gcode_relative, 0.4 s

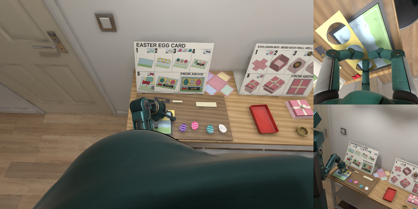R 390 -121 48, 3 -2 -100, -19 98 -2, 13, tips 0 -15 136, 13 8 137, -13 7 137. Base. Camera 91 -21 811, 44 -15 -88, -32 -95 0

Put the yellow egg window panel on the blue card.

G91 G1 X2.6 Y25.8 Z-25.3 A0.4 B1.2 C-1.2 S0.0
